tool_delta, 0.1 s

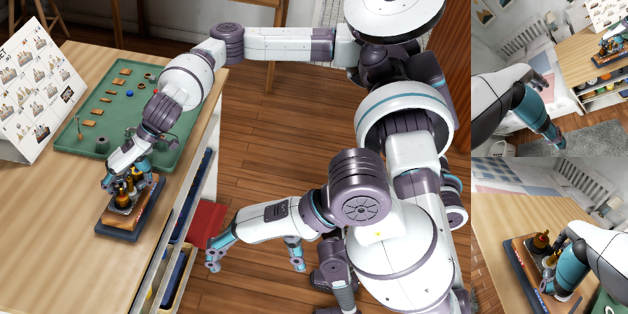R -231 1021 931, 4 100 -9, -93 0 -38, 23, tips 24 28 133, 25 88 135, 9 54 91. L 83 698 488, -1 100 0, 100 1 -6, 119, tips 21 14 152, 30 -130 154, 6 -130 154. Camera 1927, 4 68 73, 100 -6 0

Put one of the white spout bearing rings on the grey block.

R501500486500500500501t500500500i500500500m500500503 L500500500500500500500
